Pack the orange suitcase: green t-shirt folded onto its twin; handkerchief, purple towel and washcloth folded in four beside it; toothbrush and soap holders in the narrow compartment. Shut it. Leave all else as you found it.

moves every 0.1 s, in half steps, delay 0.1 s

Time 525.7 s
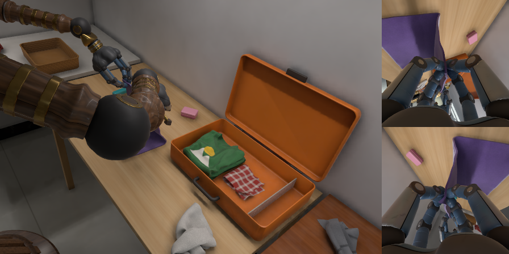C537 R476665491503577564401495510005t500486675i510503674m499511675r489496674e474576348 L441665536563577487514505599005t500513675i511499674m501488675r488504674e295590540

R472526475503504492500 L473526479507498496500
R472526475503504492500 L472526480507498496500
R472526477504504493500 L472526480507498496500
R473528479503504494500 L472528480507498496500
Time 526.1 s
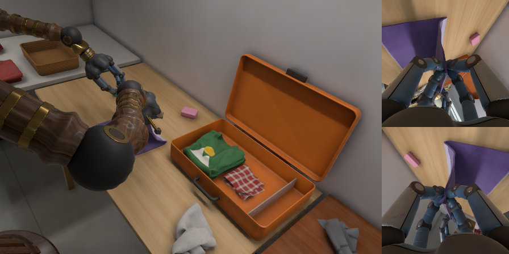C537 R470671486509575566401501513005t500487675i510503674m499511675r489496674e469587341 L435671532565575492513499599005t500513675i511499674m501488675r488504674e287596535

R475530477501504493500 L473530482507498496500
R475530477503504492500 L476530482507500496500
R475530477503504492500 L475530483506500497500
R476530479501504493500 L475530483506498497500
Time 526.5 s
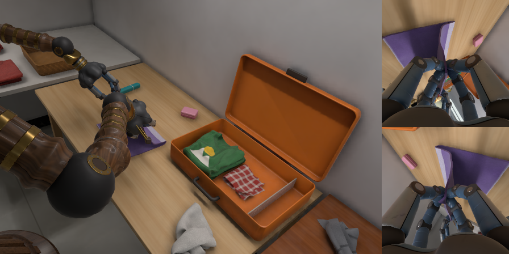C537 R464678482515573567401506516005t500487675i510503674m499511675r489496674e461598335 L430678528568573497512493599005t500513675i511498674m501488675r488504674e280603529

R476532479501504493500 L476530482504498496500
R476532479503504494500 L476530482506498494500
R476532479503504494500 L476532484507498496500
R476532479501504493500 L476532484506498497500
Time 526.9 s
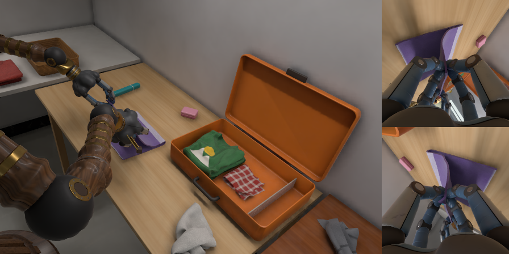C537 R459685478520571567402510519005t500487675i510503673m499511675r489496674e452607330 L425685524571571500511489599005t500513675i511498674m501488675r488504674e274609522

R479534479501504493500 L476534484506498497500
R480534480503504494500 L479534484506498497500
R480534483501504496500 L479534487
R484534484501502496500 L482534487503500500500
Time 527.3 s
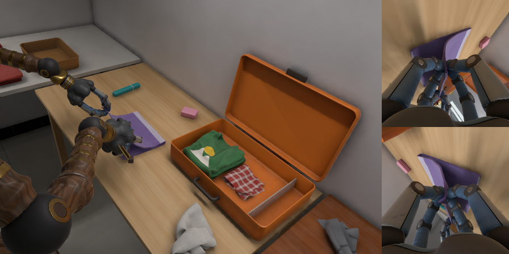C537 R454693474525569568403515521005t500487675i510503673m499511675r489496674e442615327 L420693521572569504509485598005t500513674i511498674m501488675r488504674e269615515

R486532486500502497500 L484532490504498499500e494520472
R489528489500502497500 L486528492e494520472
R492524489 L489524494e499514482
R494518492 L490518496501500501500e501508490
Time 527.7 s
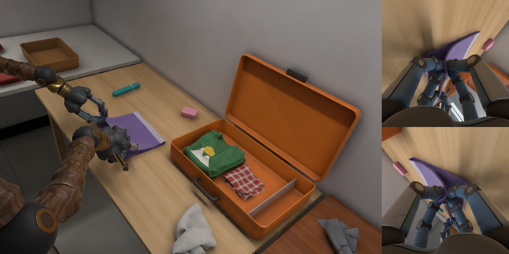C537 R451700472528568568404517522005t500487675i510503673m499511675r489496674e436620325 L417700519573568506508483598005t500513675i511498674m501488675r488504674e267619509

R496512493499500499500 L493514496e503506494
R499506493 Le501502499
hold
hold
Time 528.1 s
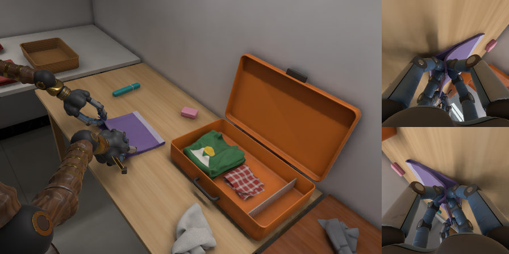C537 R450702471528568567404518522005t500487675i510503673m499511675r489496674e434622325 L417702518572569506509483598005t500513674i511498674m501488675r488504674e267620507

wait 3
Rt500512492i482497488m501480486r519504487 Lt500489492i482502487m499520486r518496487
R501496499t500501498i496497496m501495495r505504496 L497494503t500500498i496502496m499506495r505496496
R501494499t500488502i513497503m501512502r488504503 Lt500512503i513502503m499489502r488496503
R501494496t500484504i519497505m500518504r481504505 L497494503t500516504i519502505m499482504r483496505
R500494497t500485504i521498506m500518505r480504506 L497494500t500516505i520501506m499481505r481496505
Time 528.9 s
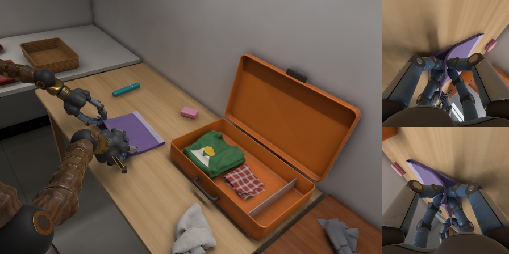C537 R451701471528569567404518522018t500480676i516501674m500517675r484498675e434622325 L416702518572569506508483598016t500519676i516500674m500484675r483502675e267620507

R497492497t500493502i511500503m500511503r489501503 L497492497t500508502i511500503m500489503r489499503
R494492492t500499500m500503501 L492492494t500502501i503500501m500497501r497500501
R490494484t500501500r500499500 L484494493t500499500
R486492477i499500500r501500500 L476492490
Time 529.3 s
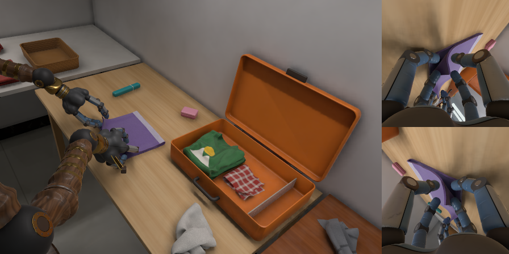C537 R450700470528569567404518522041t500470679i531500679m500531679r469500679e434621324 L415700518572569506509483598042t500531679i530500679m500470679r469500679e266620507

R483490472t500497500i503500500m500503500r497500500 L470488487t500503500i503500500m500497500r497500500
R479484467t500495500i504500500m500505500r496500500 L465484484t500505500i505500500m500495500r495500500
R479478465t500498500i502500500m500502500r498500500 L462478484t500502500i502500500m500498500r498500500
R483468469t500495500i505500500m500505500r495500500 L467468487t500504500i505500500m500495500r495500500
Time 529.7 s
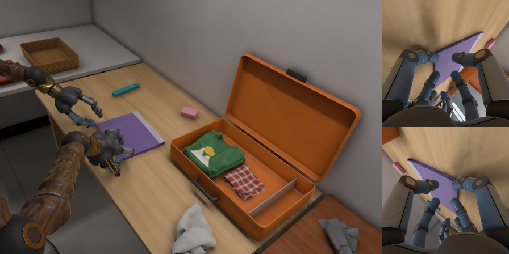C537 R446697464528568567404518523047t500467679i533500679m500533679r467500679e433620318 L408698515572569506508482598047t500534679i533500679m500467679r467500679e259618506

R487462476t500497500i503500500m500503500r497500500e504488476 L476462490500500500500t500502500i503500500m500497500r497500500
R494470483499504504500t500492500i508500500m500508500r492500500 L490468496500500503500t500508500i508500500m500492500r492500500
R504480487499510507500t500489500i512500500m500512500r488500500 L503478497499500507500t500512500i512500500m500488500r488500500
R510480484499514510500t500487500i514500500m500514500r486500500 L511482500499500510500t500516500i516500500m500484500r484500500
